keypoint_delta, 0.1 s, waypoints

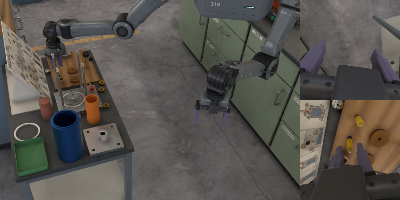R -435 1105 1464, 1 100 0, 63 -1 77, 28. L 262 940 933, 0 100 0, -99 0 11, 94. Base. Camera 1191, 3 67 74, 100 -4 0

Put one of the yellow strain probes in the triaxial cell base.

R502523501509500514482500482 L500500500 B500500500
